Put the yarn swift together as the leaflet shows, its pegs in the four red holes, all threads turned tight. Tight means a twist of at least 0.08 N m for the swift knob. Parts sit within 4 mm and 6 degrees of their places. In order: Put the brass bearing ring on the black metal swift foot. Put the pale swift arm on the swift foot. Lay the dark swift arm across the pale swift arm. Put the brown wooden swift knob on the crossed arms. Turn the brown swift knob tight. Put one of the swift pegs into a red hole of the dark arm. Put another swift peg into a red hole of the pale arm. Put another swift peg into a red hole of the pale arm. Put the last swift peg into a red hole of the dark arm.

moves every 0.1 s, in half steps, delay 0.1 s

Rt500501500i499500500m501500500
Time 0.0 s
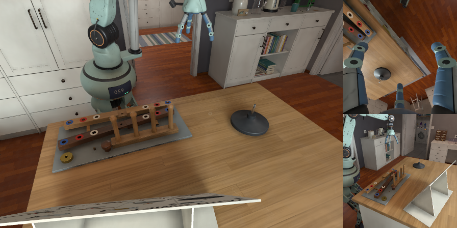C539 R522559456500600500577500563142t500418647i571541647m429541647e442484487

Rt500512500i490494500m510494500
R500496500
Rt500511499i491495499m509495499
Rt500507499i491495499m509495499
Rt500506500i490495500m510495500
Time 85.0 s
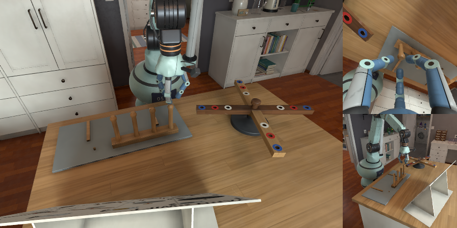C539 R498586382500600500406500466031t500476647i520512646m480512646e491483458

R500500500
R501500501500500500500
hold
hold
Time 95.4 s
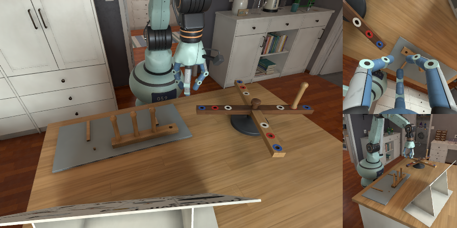C539 R510577379501600500406501466032t500476646i520512647m479512647e493483458

R398534487
R402532489
R418528490
R439520491
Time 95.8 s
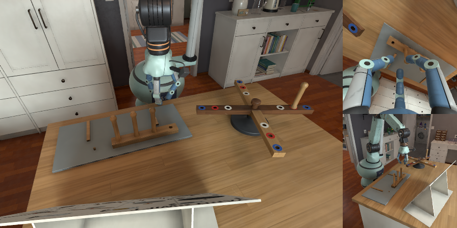C539 R489584377501600501406501466032t500476646i520512647m479512647e490484455

R466510495
hold
hold
hold
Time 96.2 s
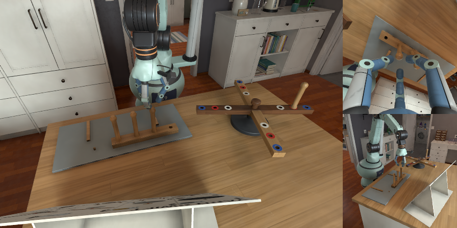C539 R483586376500600500406500466032t500476646i520512647m479512647e488485453

R503522500
R506544500499500501500
R503562500
R501570501t500505500i496498500m505497500
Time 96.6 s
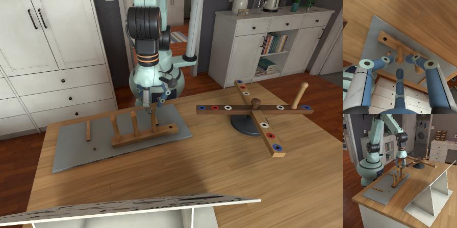C539 R484592375500600500406500466032t500476646i520512647m479512647e488486451

R501564501t500510500
R501550501t500505500i496498500m505497500
R500526500t500505500i495497500m505497500
R500510500m504497500
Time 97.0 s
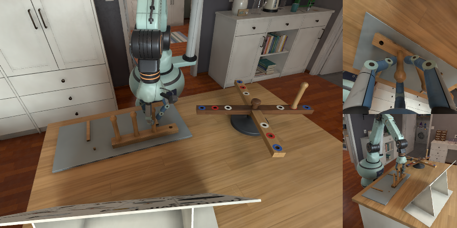C539 R484605376500600500406500466020t500483646i517510647m484509647e488489445

Rt500501500i499499500m501499500
Rt500506498i492496496m508495496
Rt500515493i481489489m519489488
Rt500523486i472484479m528484478
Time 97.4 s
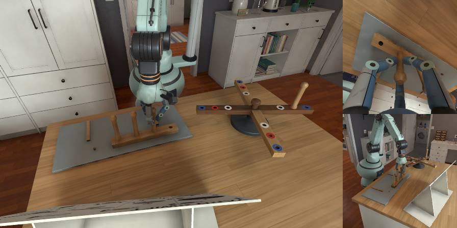C539 R484605376500600500406500466012t500486646i513507646m488507646e488489444

Rt500523485i472484478m529484477
hold
hold
R500470500t500521487
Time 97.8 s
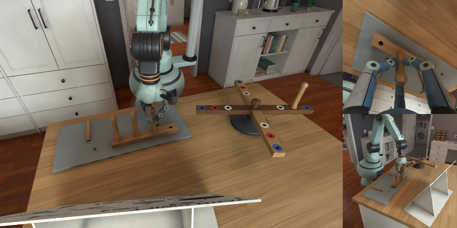C539 R484605376500600500406500466009t500489645i512507645m489506645e488489444

R504442501
R523430514
R547432526
R568436539
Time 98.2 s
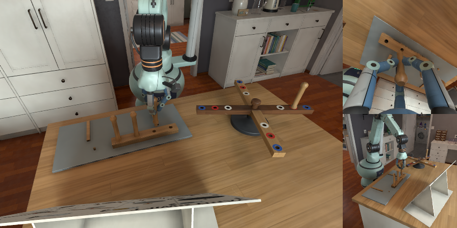C539 R487593377500600499406499466009t500489645i512507645m489506645e489486450

R580444547
R586450550
R590454551
R591462553i473483478m529486478
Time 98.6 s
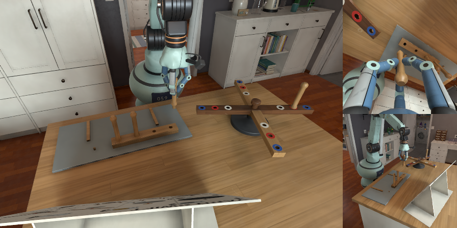C539 R504581388499600499406499466009t500489645i512507645m489506645e491481464

R597472555
R601484557
R600494555
R601498557
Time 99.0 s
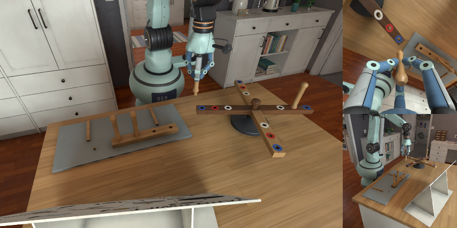C539 R525576400499600499406498466009t500489645i512507645m489506645e491479471

R598500557
R598502557
R601502557
R601502557
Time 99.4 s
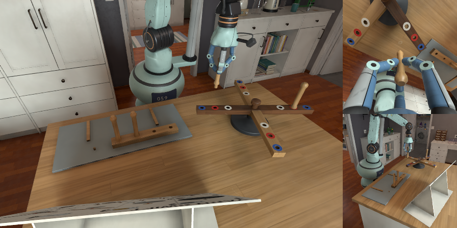C539 R546576412499600499406498466009t500489645i512507645m489506645e492479471

R603502558
R600502558
R597502555
R583502547
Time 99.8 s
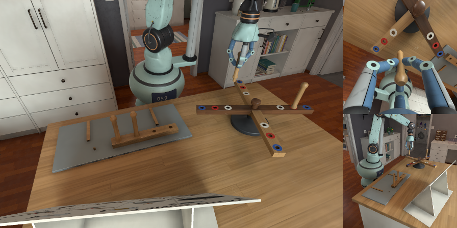C539 R567576424499600499406499466009t500489645i512507645m489506645e499481468

R566502536
R536502518
R511502506i472483478m529487478
hold
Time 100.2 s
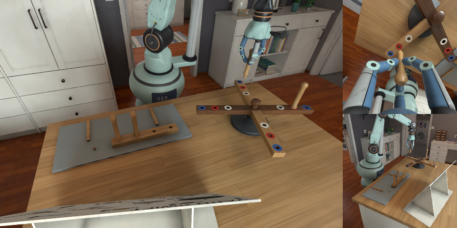C539 R578576431499600499406499466009t500489645i512507645m489506645e506483467

hold
R500516506496500496500
R500534508490500493500
R497540509489500492500
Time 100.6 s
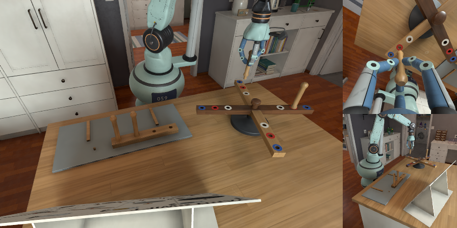C539 R579580431502600496406501466009t500489645i512507645m489506645e505482467

R496540507491500492500
R497532503
R499524501497500497500
R500518500
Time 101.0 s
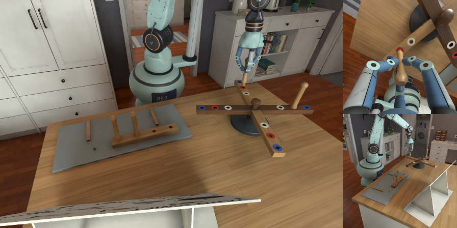C539 R578586432506600492406503466009t500489645i512507645m489506645e505482468

R499512501
R497508503
R497506503
R500506500503500503500
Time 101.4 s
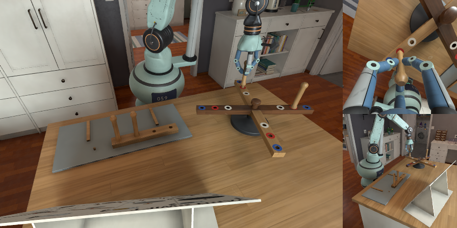C539 R578589433506599491406503466009t500489645i512507645m489506645e505482467

R504506496507500507500
R504506496
hold
hold
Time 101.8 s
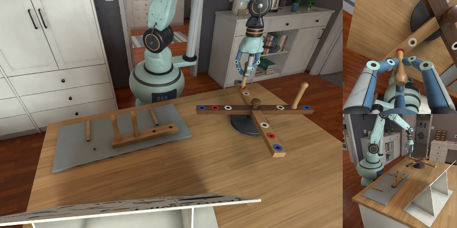C539 R578590432503600495406501466009t500489645i512507645m489506645e508483466

R500498500
R501500499
R503506497504500504500
R506512494507500507500t500516491i478487484m523490485
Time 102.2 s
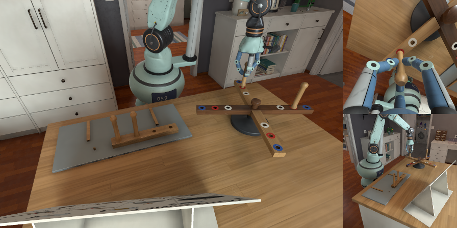C539 R578590432503600495406501466009t500489645i512507645m489506645e508484466

R504514496t500506498i492495496m509496496
R501510499t500499500i501500500m499500500
R499506501t500497500i502501500m497502500
R500502500t500495499i504502499m496502499
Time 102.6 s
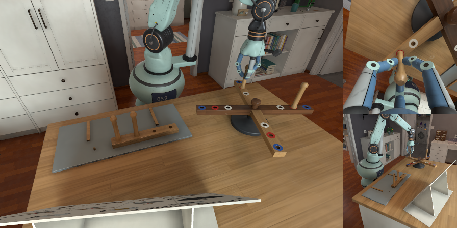C539 R579592431500600498406499466013t500487646i513508646m487507646e511485464

Rt500489500i508505500m491505500
Rt500490501i509505501m492505501
Ri506503501
Ri502501501
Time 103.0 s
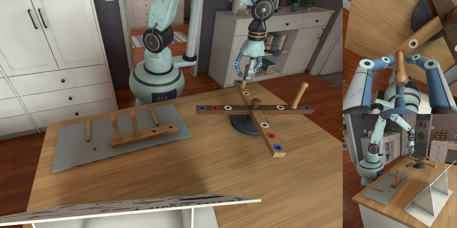C539 R579593431500600498406499466031t500476646i521512646m480511646e511485464

R500492500
R500468500
R500440500
R500418500
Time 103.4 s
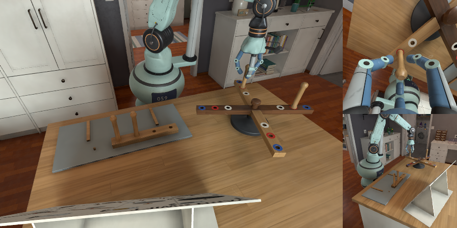C539 R579588431500600498406499466034t500475646i522512647m478512646e510485464

R496416499t500501500i498499500m501499500
R486436492t500505498i493496497m507496497
R467462482501500501500t500501499i498499499m502499499
R443486467t500500501i501501501m500500501
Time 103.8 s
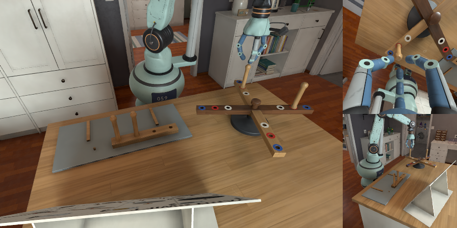C539 R577573430501600497406500466027t500478645i518510645m481511645e504482468

R420500456i503502502m497502502
R407506449t500499501i502501501
R405506449500500500500
R403506448
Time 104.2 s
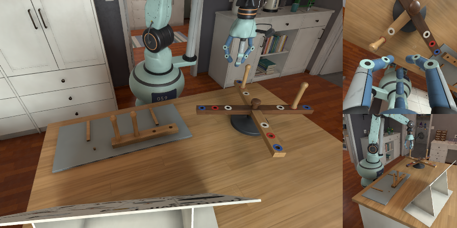C539 R560572421501600498406500466031t500476647i520512647m480512647e496480470

R402504446
R403504445501500501500
R403502445
R403502448
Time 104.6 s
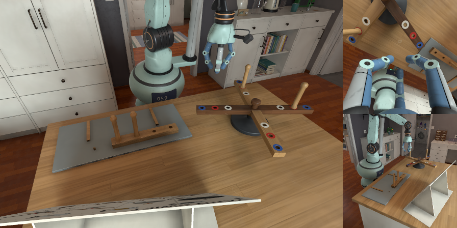C539 R539573409501600500406501466031t500476647i520512647m479512647e490479474

R403502448
R402500446
R400502445
R403504445
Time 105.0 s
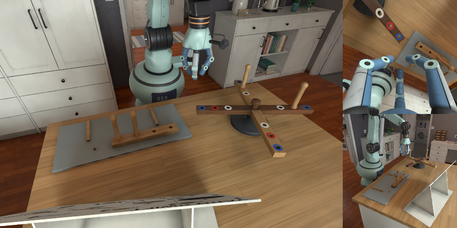C539 R518573398501600500406501466031t500476647i520512647m479512647e489479474

R405508446
R405516446
R405524446
R405530446500500503500
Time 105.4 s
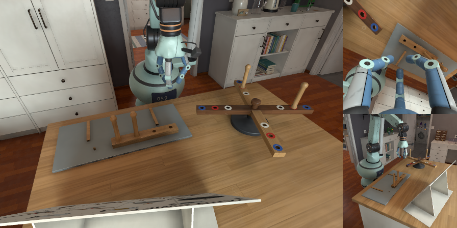C539 R497576386501600500406501466031t500476647i520512647m479512647e490480468

R406532448
R407536449
R413536452
R427530460
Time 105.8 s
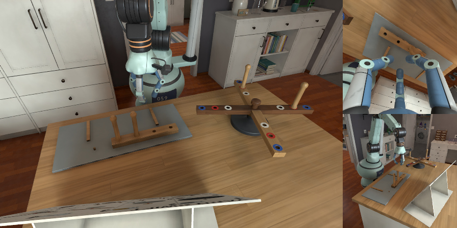C539 R477582375501600500406501466031t500476647i520512647m479512647e487484455

R449520470
R476510485
R493504496
hold
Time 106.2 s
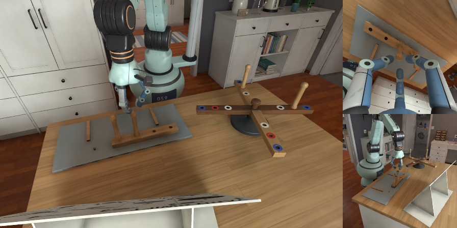C539 R468586370500600500406500466031t500476647i520512647m479512647e484487447

hold
R501522501
R500544503
R500562503
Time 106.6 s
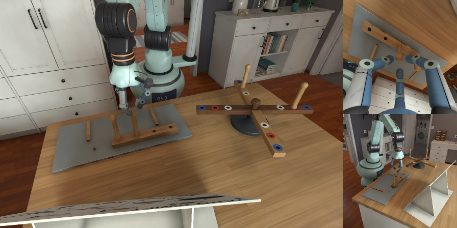C539 R468589370500600500406500466031t500476647i520512647m479512647e484488447

R501568501t500505500i495498500m505497500
R500562500
R500548500500500500500t500505500i495497500
R501528501t500505500i495497500m505497500
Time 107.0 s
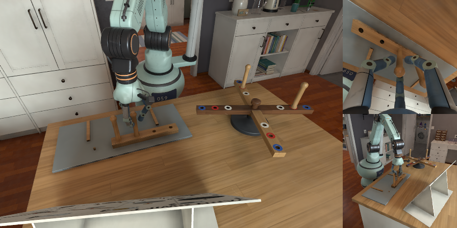C539 R468604370500600500406500466022t500481647i516510647m484510647e483492440

R500510500t500505500i496497500m504497500
Rt500503499i496497498m505497498
Rt500510496i487492493m513492493
Rt500504498i495497497m506497497
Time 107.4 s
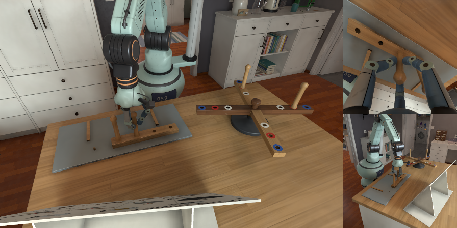C539 R468605370500600500406500466014t500485646i513507646m487507646e483492439

Rt500513494i484492491m516491491
Rt500521488i475486482m526486482
Rt500524485i471484477m529483477
Ri472484478
Rm528483478
Rt500522486
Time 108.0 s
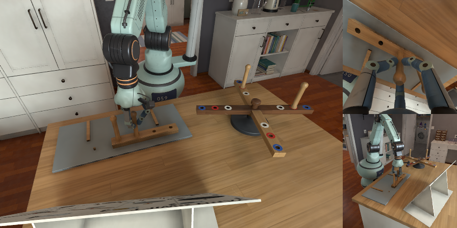C539 R468605370500600500406500466009t500487645i511507645m489506645e483492439

hold
R500496500
R500474500
R503450500
R521436498
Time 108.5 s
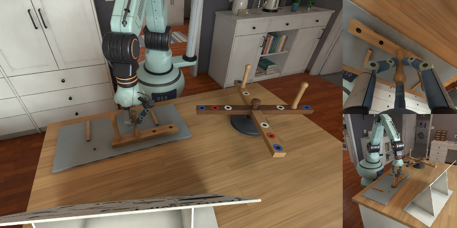C539 R468603370500600500406500466009t500487645i511507645m489506645e483491440

R542434494
R566442489
R585450488
R595452486
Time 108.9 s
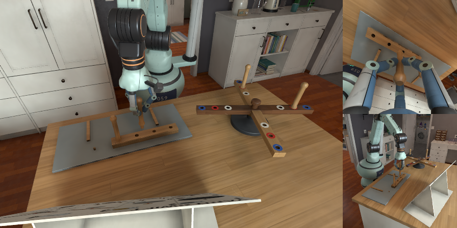C539 R477589369500600500406500466009t500487645i511507645m489506645e486488446

R595456486
R596462487
R600470486
R602480484
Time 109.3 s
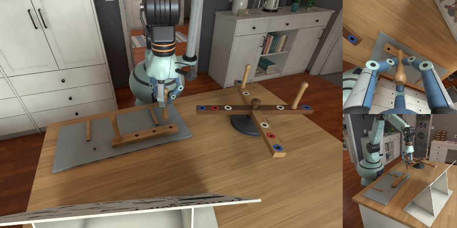C539 R497579367499600500406499466009t500487645i511507645m489506645e491487448

R603488486
R604494484
R604500484
R603502486
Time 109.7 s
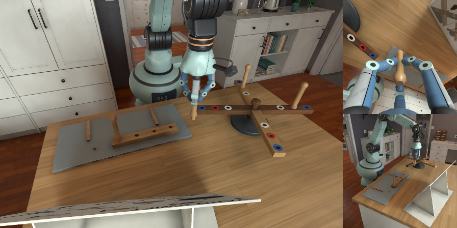C539 R520576363499600500406499466009t500487645i511507645m489506645e498490444

R603500486
R603500486
R603500486
R604500484
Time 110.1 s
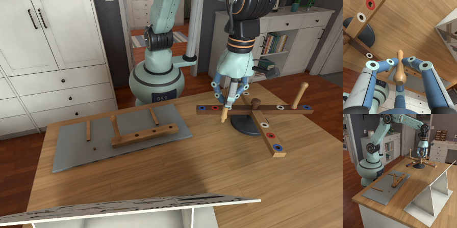C539 R542576361499600500406500466009t500487645i511507645m489506645e507497437

R606500486
R606502486
R600502486
R582502488
